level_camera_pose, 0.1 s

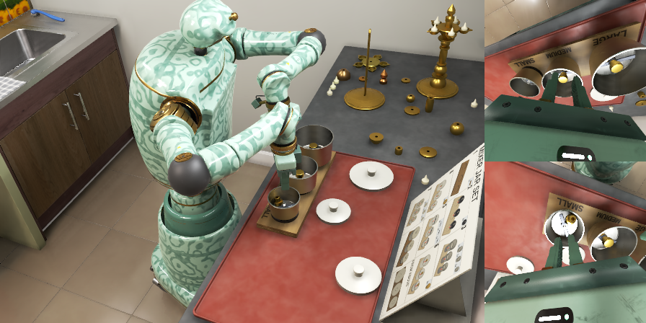R 34 918 1011, -1 100 0, -9 0 100, 13. L 51 914 1163, 13 97 -20, 82 1 57, 27. Base. Camera 1061, -6 63 77, 100 9 0
R508730503499600500491500600013 L513729541513597480582501557027 B500500500

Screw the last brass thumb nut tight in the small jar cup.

B500499500
